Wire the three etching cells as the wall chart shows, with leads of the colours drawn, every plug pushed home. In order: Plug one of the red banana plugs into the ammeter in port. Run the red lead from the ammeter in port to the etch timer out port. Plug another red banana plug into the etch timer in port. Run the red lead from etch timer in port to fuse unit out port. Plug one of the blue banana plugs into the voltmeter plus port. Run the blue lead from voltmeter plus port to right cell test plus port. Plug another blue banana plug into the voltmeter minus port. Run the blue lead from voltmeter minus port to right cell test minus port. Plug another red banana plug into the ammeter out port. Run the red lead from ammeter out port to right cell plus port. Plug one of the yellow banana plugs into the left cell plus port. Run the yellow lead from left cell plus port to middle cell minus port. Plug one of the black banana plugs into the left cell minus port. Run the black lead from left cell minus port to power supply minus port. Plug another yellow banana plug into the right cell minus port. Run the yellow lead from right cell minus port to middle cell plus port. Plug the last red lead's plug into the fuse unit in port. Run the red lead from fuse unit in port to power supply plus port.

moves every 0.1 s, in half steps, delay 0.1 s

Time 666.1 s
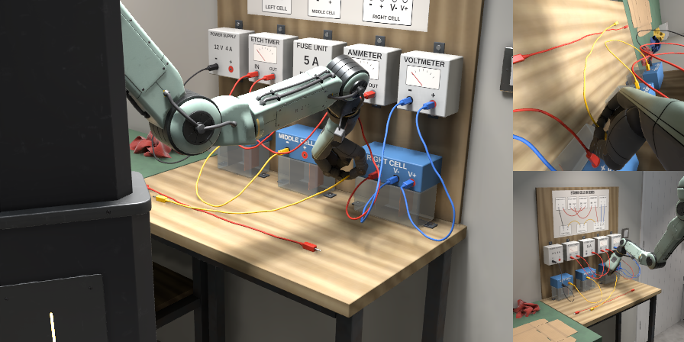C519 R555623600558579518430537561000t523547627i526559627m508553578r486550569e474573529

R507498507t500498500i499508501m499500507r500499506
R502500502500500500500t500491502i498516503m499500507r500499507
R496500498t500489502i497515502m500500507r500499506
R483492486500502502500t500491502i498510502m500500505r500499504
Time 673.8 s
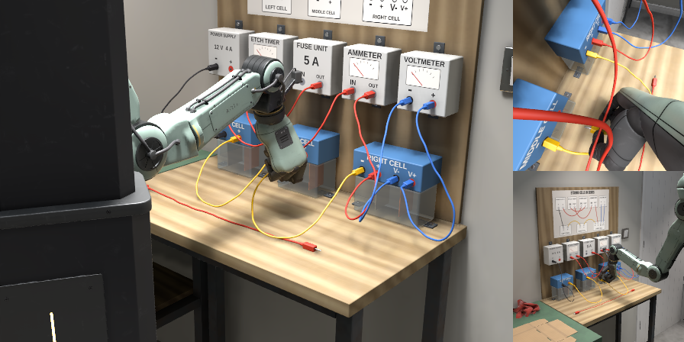C519 R516624617480570568554566448000t522541628i524567631m508554575r486552567e451584527

R527494533500508504500
R520496524500504502500t503517492i504483490
R515498516t503518491i504482489
R507498509500502500500t502514494i503485492
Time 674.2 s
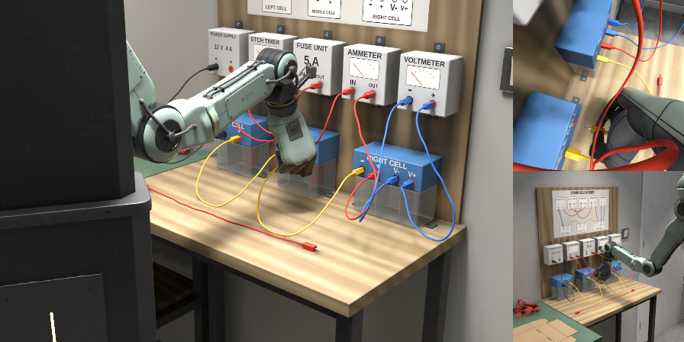C519 R522623624481570569549567445000t522542628i524567631m508554575r486552567e457579535

Rt501510496i502489494m500501499r500500499
R500498500t502509496
Ri502490494
Rm500500501r500500501
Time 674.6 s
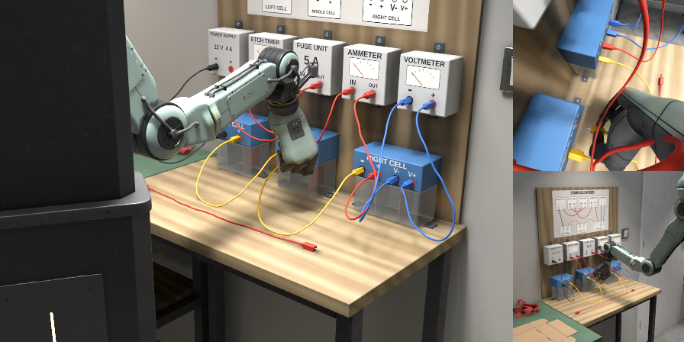C519 R522623624482570569549567444000t522541629i524567632m508555574r486552566e458578536

R502498502498502500500
R506498505
R506498505496504502500
R506498503496506502500
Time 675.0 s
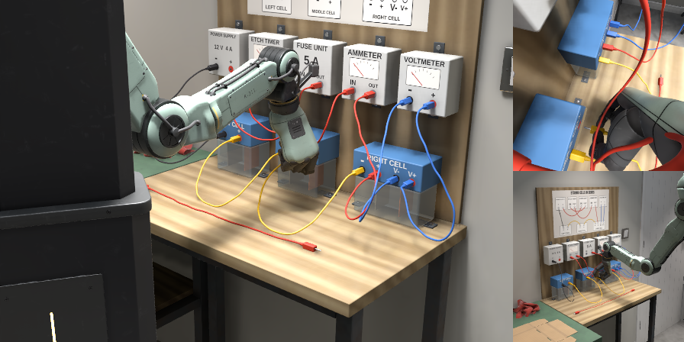C519 R523622625483571568548567443000t522541629i525567632m508555575r486552567e459577537

R506498505
R506500505
R505500507
R505500507
